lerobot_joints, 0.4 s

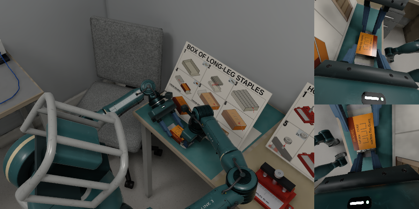R joints 93 23 -97 79 -81 74 -27, 533 -55 17, 3 21 -98, 99 -14 0, 26. L joints 55 14 -34 61 -89 91 -72, 550 25 19, -18 -81 -56, -98 21 1, 55. Torso joints 257. Base. Camera -170 -417 1076, 55 41 -73, 60 -80 0
{"right_j1.pos": 93.1, "right_j2.pos": 23.3, "right_j3.pos": -97.0, "right_j4.pos": 79.2, "right_j5.pos": -80.6, "right_j6.pos": 74.3, "right_j7.pos": -27.1, "right_grip.pos": 23, "left_j1.pos": 55.3, "left_j2.pos": 13.6, "left_j3.pos": -33.9, "left_j4.pos": 60.6, "left_j5.pos": -89.1, "left_j6.pos": 90.9, "left_j7.pos": -71.9, "left_grip.pos": 50, "t1.pos": 257.4, "forward.pos": 0.0, "left.pos": 0.0, "turn_left.pos": 0.0}

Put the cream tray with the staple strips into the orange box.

{"right_j1.pos": 91.9, "right_j2.pos": 23.8, "right_j3.pos": -95.6, "right_j4.pos": 79.0, "right_j5.pos": -79.8, "right_j6.pos": 72.4, "right_j7.pos": -30.1, "right_grip.pos": 23, "left_j1.pos": 55.4, "left_j2.pos": 13.5, "left_j3.pos": -33.9, "left_j4.pos": 60.5, "left_j5.pos": -89.1, "left_j6.pos": 91.0, "left_j7.pos": -71.8, "left_grip.pos": 44, "t1.pos": 257.4, "forward.pos": 0.2, "left.pos": -0.2, "turn_left.pos": 0.0}
